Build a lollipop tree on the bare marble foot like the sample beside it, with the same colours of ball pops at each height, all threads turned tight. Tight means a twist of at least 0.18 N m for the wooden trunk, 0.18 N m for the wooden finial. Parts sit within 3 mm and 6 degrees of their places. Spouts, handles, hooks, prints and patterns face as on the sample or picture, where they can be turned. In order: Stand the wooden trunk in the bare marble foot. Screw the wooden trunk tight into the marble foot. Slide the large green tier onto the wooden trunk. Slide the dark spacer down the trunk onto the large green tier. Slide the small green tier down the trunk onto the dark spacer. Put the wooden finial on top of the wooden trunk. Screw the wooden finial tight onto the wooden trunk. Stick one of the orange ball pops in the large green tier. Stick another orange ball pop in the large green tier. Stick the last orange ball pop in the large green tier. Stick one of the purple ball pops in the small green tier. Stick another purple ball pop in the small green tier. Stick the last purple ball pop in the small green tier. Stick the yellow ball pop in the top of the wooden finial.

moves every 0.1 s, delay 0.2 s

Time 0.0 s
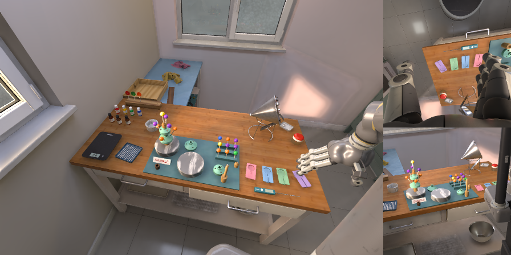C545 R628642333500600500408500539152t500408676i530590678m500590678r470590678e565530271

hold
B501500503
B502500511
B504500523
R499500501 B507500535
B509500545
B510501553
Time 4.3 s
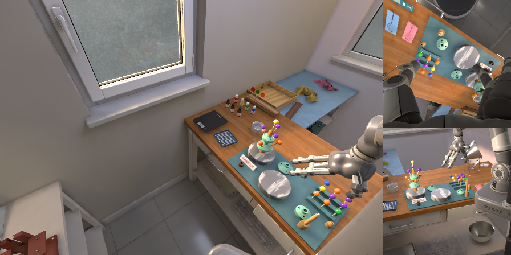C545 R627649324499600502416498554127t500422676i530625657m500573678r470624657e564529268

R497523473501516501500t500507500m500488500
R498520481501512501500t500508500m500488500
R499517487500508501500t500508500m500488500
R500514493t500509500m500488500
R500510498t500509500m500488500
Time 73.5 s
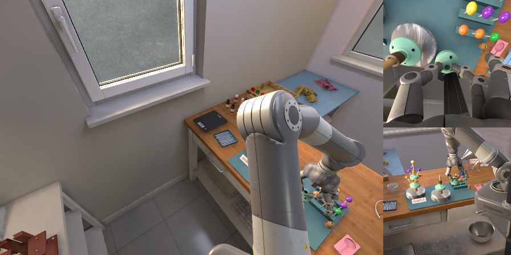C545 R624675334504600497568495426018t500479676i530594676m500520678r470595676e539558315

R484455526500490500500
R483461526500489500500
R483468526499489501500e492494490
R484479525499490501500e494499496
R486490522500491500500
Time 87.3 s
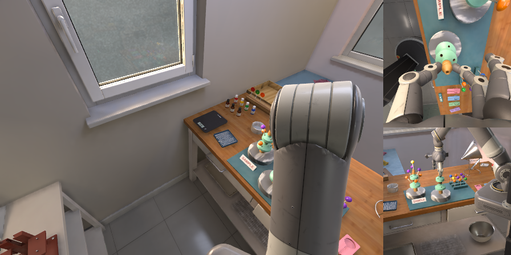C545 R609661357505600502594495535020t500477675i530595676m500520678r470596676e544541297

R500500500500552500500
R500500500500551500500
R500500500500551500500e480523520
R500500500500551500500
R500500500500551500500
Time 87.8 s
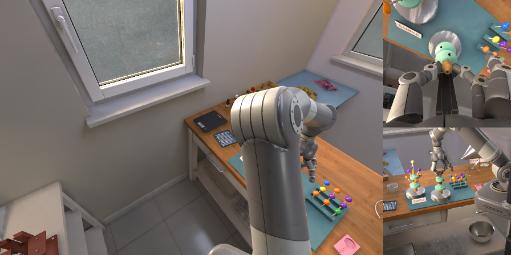C545 R609661357504600497580495440020t500477675i530595676m500520678r470596676e533550307

R500500499500551500500
R500500499500551500500
R500500500500551500500
R500500499500551500500
R500500499500548500500e491529515
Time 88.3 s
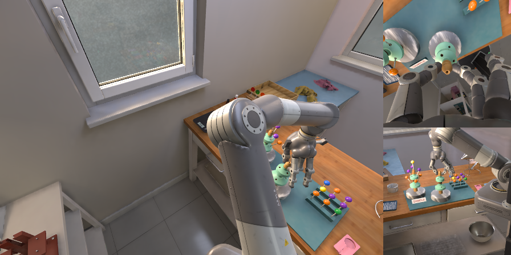C545 R609661357500600495493495400020t500477675i530595676m500520678r470596676e524564317

R499500500500529501500
R499500500500509501500
R500500499
hold
R499500500500500500500t500507498m500489497
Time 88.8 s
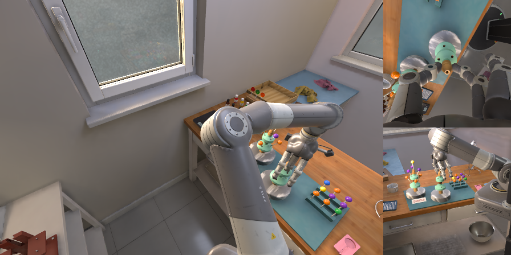C545 R609661357497600496441495420020t500477675i530595676m500520678r470596676e520575323

Rt500502499m500496499
R499500499500496500500t500499500m500501500
R499500500500478500500t500498500m500502500
R500500500500459500500t500497500m500504500
R500499499500451500500t500497500
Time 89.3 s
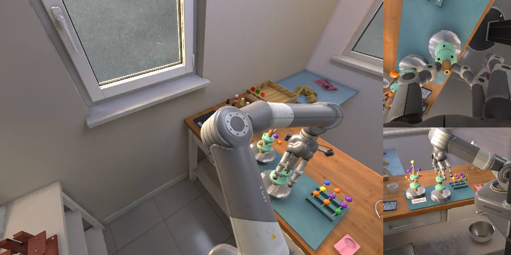C545 R609661357497600496446495416022t500475675i530595676m500521678r470596676e521574323

R500499499500450499500
R500499500500450499500t500499500i500508496m500503500r500508496
R500500500500450500500t500499500i500519490r500516490
R500500500500451500500i500520488r500521487
R500499500500450500500i500516489r500519487
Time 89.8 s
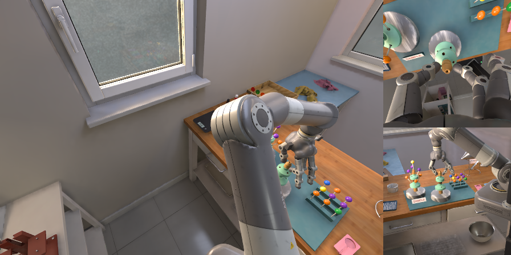C545 R609661357502600495536495407029t500472676i530598675m500525678r470600675e526560315

R500499500500450500500t500499500i500511492r500514490e515480483
R500500500500451500500i500510492
R500500499500451500500r500504496
R500499499500450500500
R500499499500450500500i500502498r500503497
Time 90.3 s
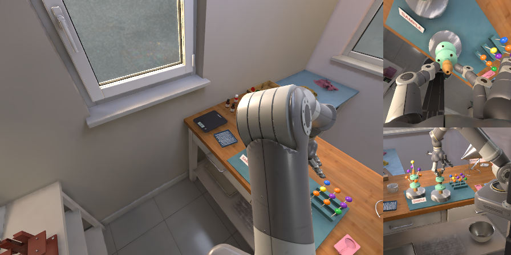C545 R609661357505600499597495477032t500471676i530622660m500526678r470622659e535548305

R500500500500451500500r500503497
R500500501500451500500r500503497
R501500500500451500500r500503497e517492489
R501500499500451500500r500503497
R500500499500450500500r500503497
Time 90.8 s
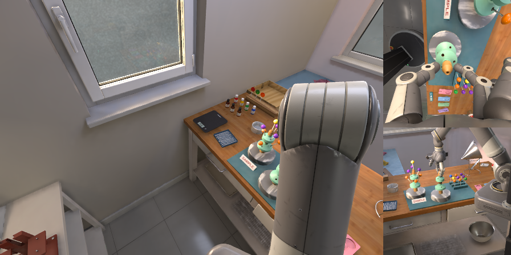C545 R609661357504600503574495567032t500471676i530624657m500526678r470620661e546540296

R500499500500450501500
R500499500500451501500r500503497
R501500500500451500500r500503497
R500500500500450500500r500503497e512500497
R500500500500450500500r500504496
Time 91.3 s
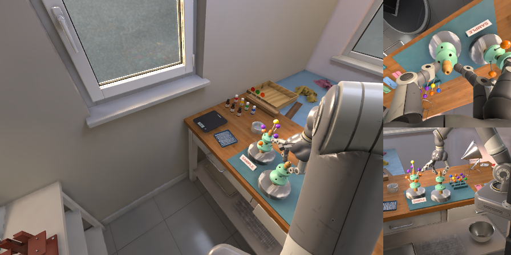C545 R609661357499600505486495599032t500471676i530624657m500526678r470617664e556537290

R500500500500450500500
R501500500500451500500r500506495
R501500500500451500500t500504500m500496500r500509492
R500500500500450500500m500495500r500509492
R500500500500454500500t500505500
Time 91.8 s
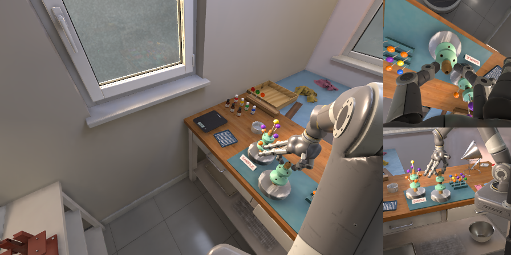C545 R609661357496600502411495545032t500471676i530624657m500526678r470616664e563537288

R500500500500472500500t500504500m500495500
R500500500500491500500t500499500m500495500
Rt500501500m500499500
R499500500500504500500t500504499i500498502m500494498r500504497
R500500500500522500500t500509498i500493506m500490496r500499500e493500503
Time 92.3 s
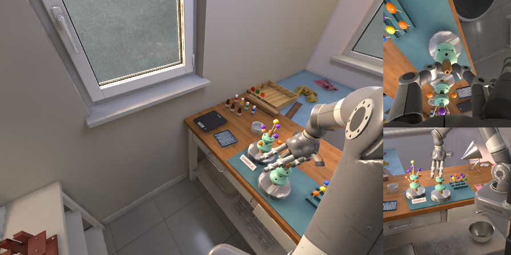C545 R609661357495600500400495492023t500475676i530625657m500521678r470620661e568537287

R500500500500541500500t500511497m500486495r500495504
R499500500500549500500t500509497i500492506r500492506
R500500500500550500500t500510497i500492506m500486495r500492506
R500500500500550500500i500492506r500492506
R499500500500550500500i500492505r500492505
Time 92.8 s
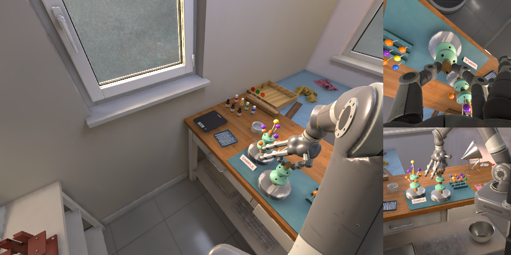C545 R609661357496600503414495551020t500476676i530617663m500519678r470616665e564537288

R499500500500550500500i500492505r500492505e484500505
R500500500500549500500i500492505r500493504
R500500500500549500500i500492505r500493504
R500500499500550500500i500492505r500493503
R499500500500550500500
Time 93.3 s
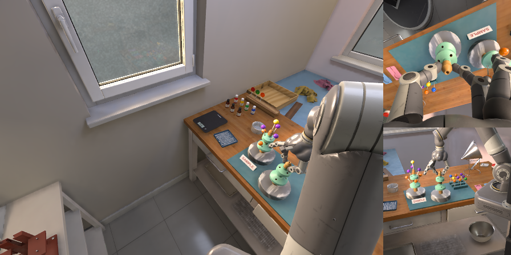C545 R609661357500600505494495600020t500477676i530605671m500520678r470604672e557537290

R499500500500550500500i500496502r500495502e480505510
R500500500500550500500r500496502
R499500500500550500500
R500500500500550500500
R500500499500550500500i500498500
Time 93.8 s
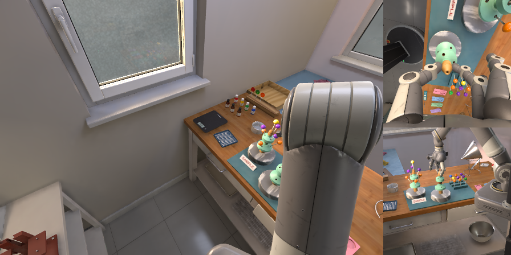C545 R609661357504600503579495562020t500477676i530597676m500520678r470596676e547540295

R499500500500549500500e477515516
R499500500500549500500
R499500500500550500500
R500500500500550500500
R500500499500550500500
